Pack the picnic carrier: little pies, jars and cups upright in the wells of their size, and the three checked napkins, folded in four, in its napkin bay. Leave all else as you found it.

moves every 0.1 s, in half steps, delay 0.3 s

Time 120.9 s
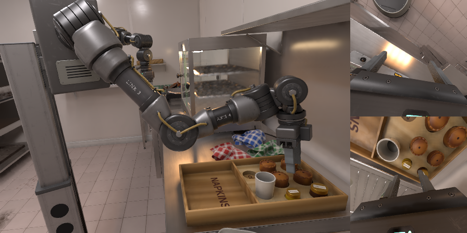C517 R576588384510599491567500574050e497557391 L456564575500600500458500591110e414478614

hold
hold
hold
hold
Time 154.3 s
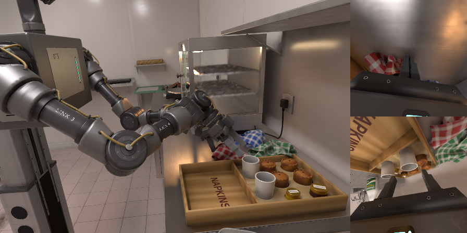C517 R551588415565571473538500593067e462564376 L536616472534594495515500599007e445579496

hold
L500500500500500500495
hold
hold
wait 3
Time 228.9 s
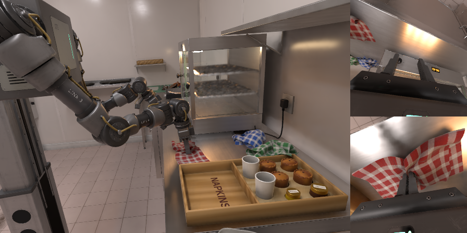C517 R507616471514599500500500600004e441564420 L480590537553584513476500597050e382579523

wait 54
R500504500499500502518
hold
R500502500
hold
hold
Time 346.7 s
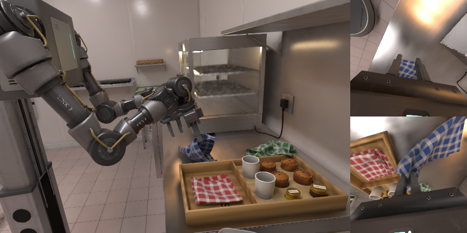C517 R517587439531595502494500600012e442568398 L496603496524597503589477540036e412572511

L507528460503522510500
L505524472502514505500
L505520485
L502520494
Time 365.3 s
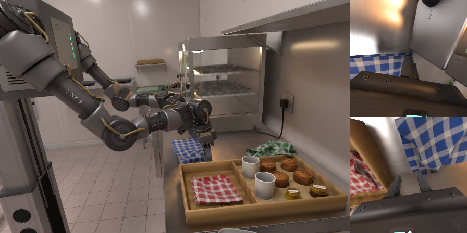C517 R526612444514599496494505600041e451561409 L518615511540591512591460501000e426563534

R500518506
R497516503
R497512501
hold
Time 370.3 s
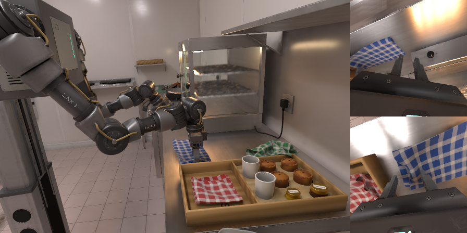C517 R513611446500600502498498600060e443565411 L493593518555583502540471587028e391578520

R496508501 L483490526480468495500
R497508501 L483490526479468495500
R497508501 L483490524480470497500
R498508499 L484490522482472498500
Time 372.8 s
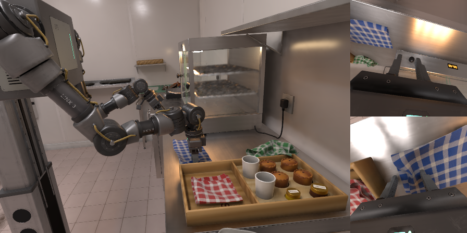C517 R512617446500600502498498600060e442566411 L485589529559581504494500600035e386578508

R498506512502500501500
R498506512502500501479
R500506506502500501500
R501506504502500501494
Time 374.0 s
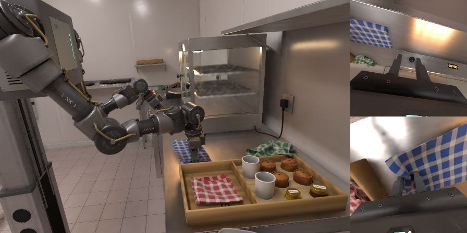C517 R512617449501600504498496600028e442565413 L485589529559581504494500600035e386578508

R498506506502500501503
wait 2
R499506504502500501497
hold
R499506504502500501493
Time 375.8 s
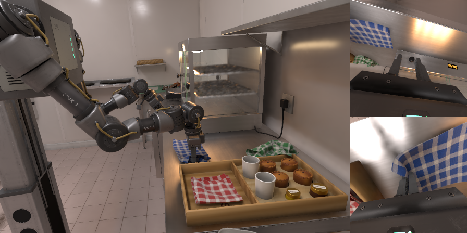C517 R511617453500600505498495600005e442564415 L485589529559581504494500600035e386578508

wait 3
R501496496501500498500
R504488495499500496500
R507474492496500492495
R506462487495500490500
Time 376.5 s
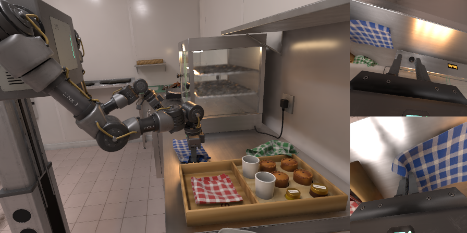C517 R511616454500600505498495600004e442564415 L485589529559581504494500600035e386578508

R507458485495500490500
R508460484495502490500
R512458479496502488500
R513452473498500487500
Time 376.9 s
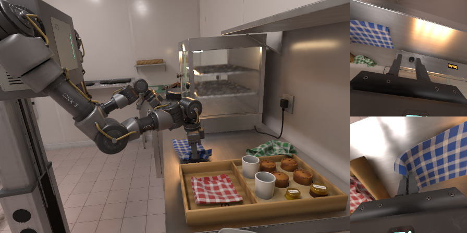C517 R513611452506600503497497600003e442565413 L485589529559581504494500600035e386578508

R515450467499500485500
R517448463499500483500
R517448462499500483500
R517450462501500485500
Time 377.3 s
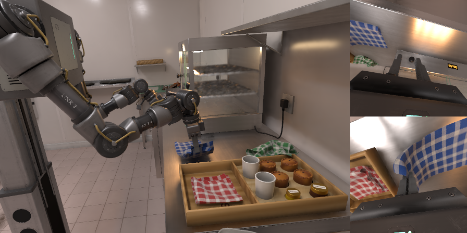C517 R515601447515599501498500600003e443566408 L485589529559581504494500600035e386578508

R515458469500500487500
R512470479499500491500
R506484489499500496500
hold
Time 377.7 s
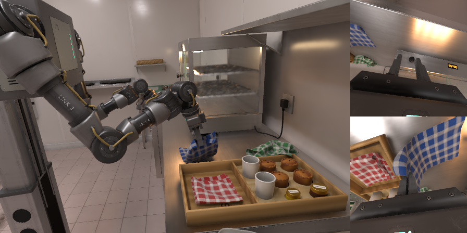C517 R518592440525597501498500600003e443567401 L485589529559581504494500600035e386578508

R501500498
hold
hold
hold
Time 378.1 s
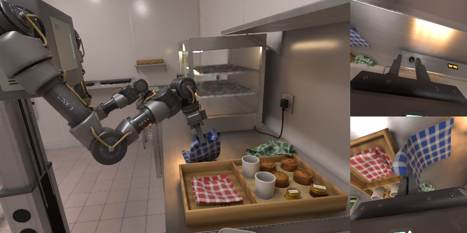C517 R519588437529596501498500600003e444567399 L485589529559581504494500600035e386578508

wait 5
Re492502512
Re488504521
Re488502523
Re492500523
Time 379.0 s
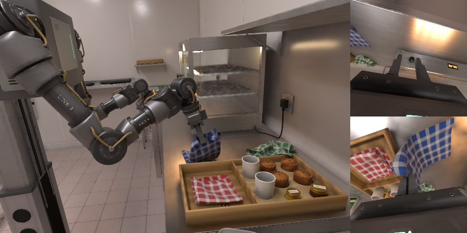C517 R520588437529596501498500600003e444567399 L485589529559581504494500600035e386578508

Re492500523
R501498490499500497500
R506492477
R512486460499500496500
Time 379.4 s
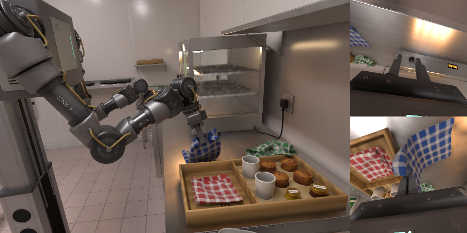C517 R520588437529596501498500600003e442567403 L485589529559581504494500600035e386578508

R516482448502500494500
R519482439500500494500
R517482438500500494500
R516484436498500493500e499502491
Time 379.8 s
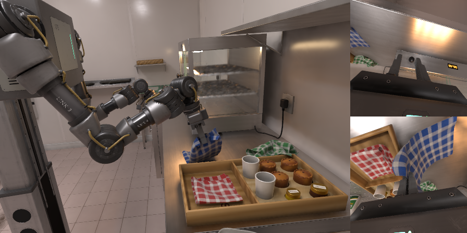C517 R521586432531595500498500600003e441568403 L485589529559581504494500600035e386578508

R512486439e499502491
R508492439497500497500e498502487
R504494440496500499500
R503498442494500498500
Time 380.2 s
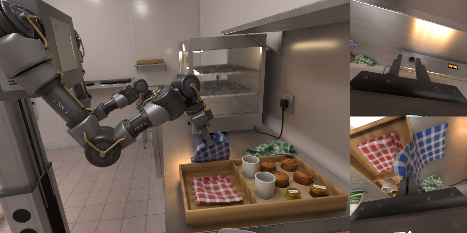C517 R524583420535594501498500600003e440569401 L485589529559581504494500600035e386578508

R503500442
R501500441496502499500
R501500441496502499500
R500500443494500498500
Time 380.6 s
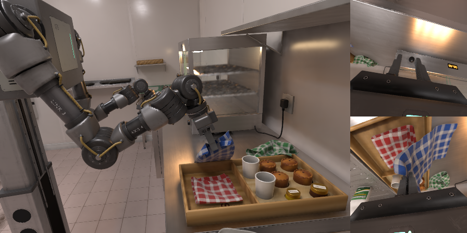C517 R525581409536593500497501600003e440569398 L485589529559581504494500600035e386578508

R501500441494500498500
R500500449
R500500464496500501500
R501498479
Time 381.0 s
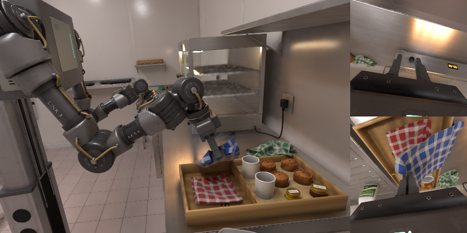C517 R526582395537593496498505600003e439570395 L485589529559581504494500600035e386578508

hold
hold
hold
hold
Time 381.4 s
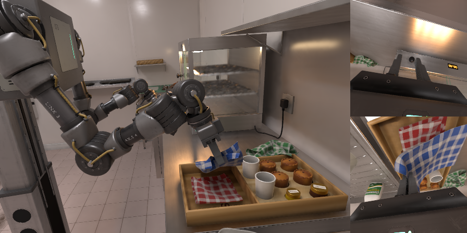C517 R526582387538592494498507600003e439570392 L485589529559581504494500600035e386578508

hold
hold
hold
hold
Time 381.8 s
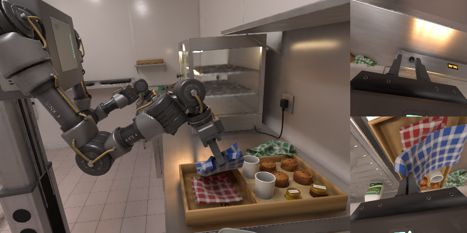C517 R526581387538592494498508600003e439570392 L485589529559581504494500600035e386578508

R498502495
R496504488
R493506478499500497500
R492506474497502497500
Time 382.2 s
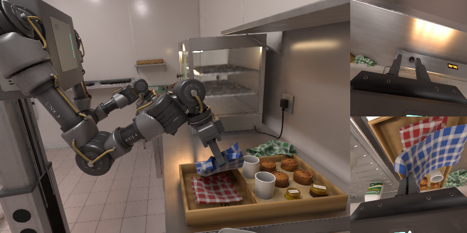C517 R526581387538592494498508600003e439570392 L485589529559581504494500600035e386578508

R491506471495502496500
R491506470
R491506470496500499500
R493506472496502499500
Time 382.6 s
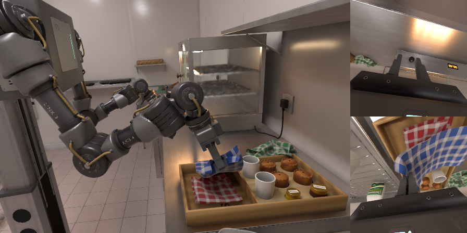C517 R525583383539592493499508600003e437571391 L485589529559581504494500600035e386578508

R493506478496502499500
R495504484
R497502490498500499500
hold
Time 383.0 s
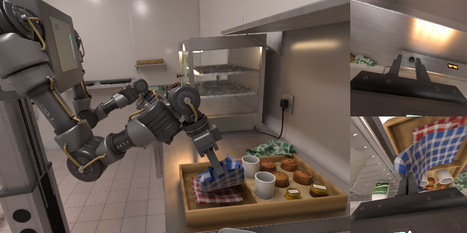C517 R523584377540591490499511599003e435572388 L485589529559581504494500600035e386578508

hold
hold
hold
hold
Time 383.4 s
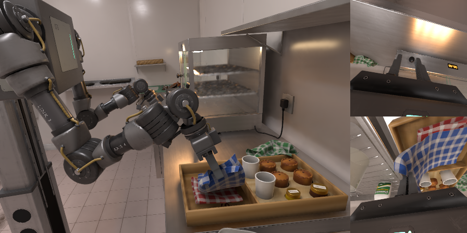C517 R522585375540591489500512599003e434572387 L485589529559581504494500600035e386578508

hold
hold
hold
hold
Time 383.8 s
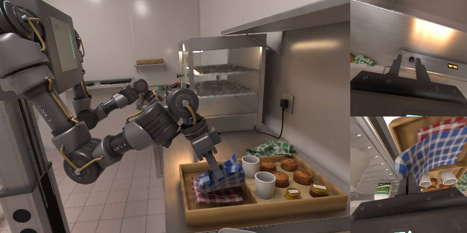C517 R522585375540591489500512599003e434572387 L485589529559581504494500600035e386578508

hold
R502506507499500504500
R502512518496500507500
R503520528492502510500
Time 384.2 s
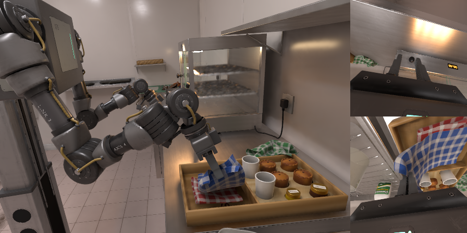C517 R522585375540591489500512599003e434572387 L485589529559581504494500600035e386578508

R503524535491502514500
R503526541489502513500
R504522544487502513500
R504520546486502510500
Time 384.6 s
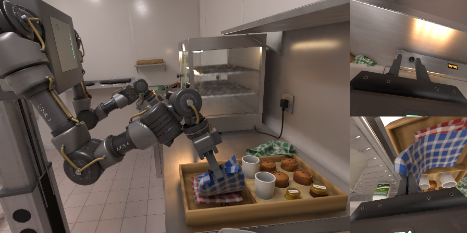C517 R522586377537592487500514599003e435572384 L485589529559581504494500600035e386578508

R502516543486502510500
R500518542486504510500
R504516539484504509500
R504518539484504509500
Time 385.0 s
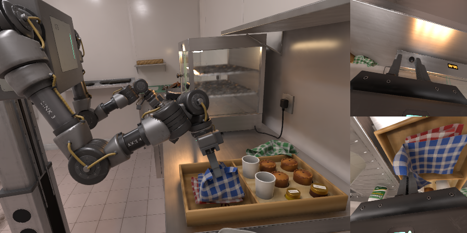C517 R524592387527593477500524597003e440569380 L485589529559581504494500600035e386578508

R502520537484506509500
R501520534486506510500
R502520532487506508500
R500520530487504506500
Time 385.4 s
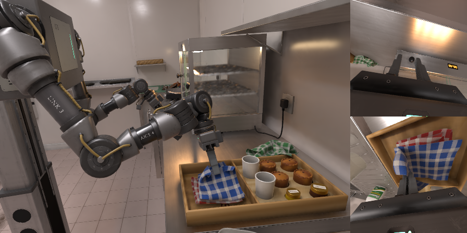C517 R524595394521592467500534594003e447565381 L485589529559581504494500600035e386578508

R499522527487504506500
R499522527487504506500
R500522525490504505500
R499518521492504504500
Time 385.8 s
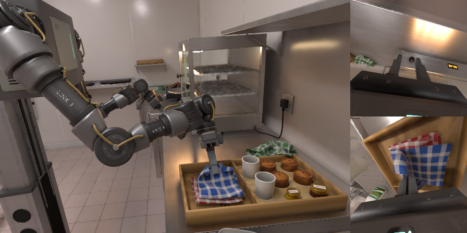C517 R524600402513589456502544590003e454561385 L485589529559581504494500600035e386578508

R501512515493502502500
R499506508
R499502504497500501500
hold
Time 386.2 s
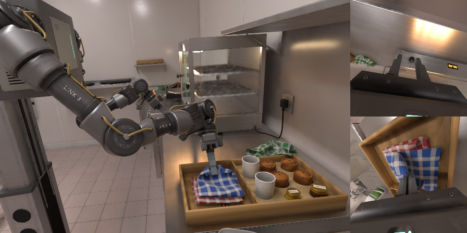C517 R524604407508585449503551586003e458558390 L485589529559581504494500600035e386578508

hold
hold
hold
hold
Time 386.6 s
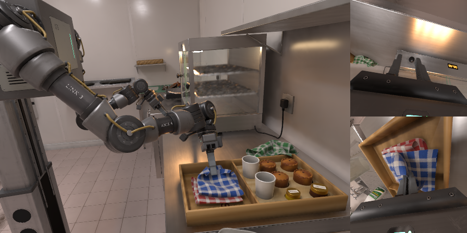C517 R524605408507584447503553585003e459557391 L485589529559581504494500600035e386578508

hold
hold
R499502504
R499506510
R499506515
R497506514
R497504508
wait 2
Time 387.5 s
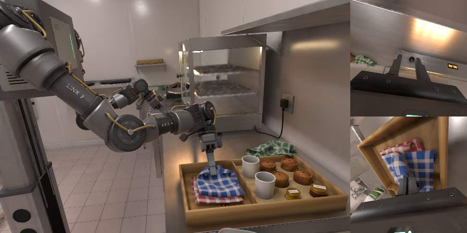C517 R524606410507584447503553585003e459557392 L485589529559581504494500600035e386578508

R501500503506500500510
R499500508515500499515
R497498514523498500500
R499496516528498499527
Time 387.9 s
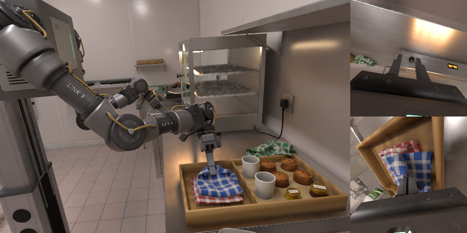C517 R524607411507584447503553585003e459557393 L485589529559581504494500600035e386578508

R499496516532498500500
R499498516532498500506
R499498515525500500500
R501498511517500499500
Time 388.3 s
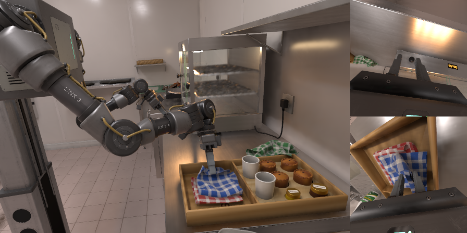C517 R524606413508591460502540592030e456560393 L485589529559581504494500600035e386578508

R500498506509500499500
hold
hold
hold
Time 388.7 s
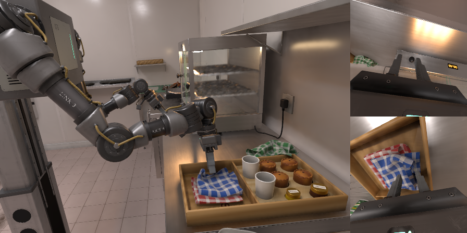C517 R524606416508597478502522597036e451563395 L485589529559581504494500600035e386578508

R500500500
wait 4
R501492498505498498497
R502484494508498496490
R505474491511496493500
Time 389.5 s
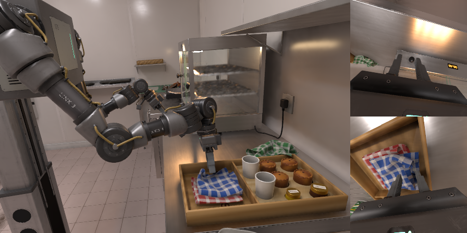C517 R524606417509597479502521598036e450563395 L485589529559581504494500600035e386578508

R506470487514496490488
R509478480517496493500
R509494473519498500493
R510510472518498504500
